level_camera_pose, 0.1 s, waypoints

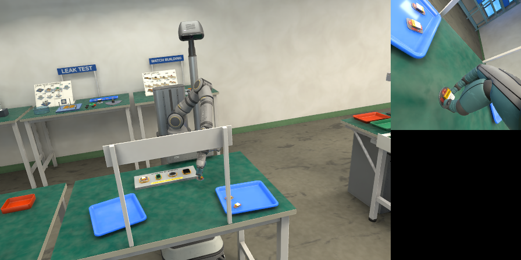R -37 716 1286, -17 98 5, -26 0 -96, 7, tips 13 25 104, 13 52 105, 6 37 58. Base. Camera 777, -3 34 94, 100 9 0
R491679572483598505474500404007t500500500i500500500m500500500 B500500500

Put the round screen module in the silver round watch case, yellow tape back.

R476679583485598511437499422000t500503500i500497500 B500501500
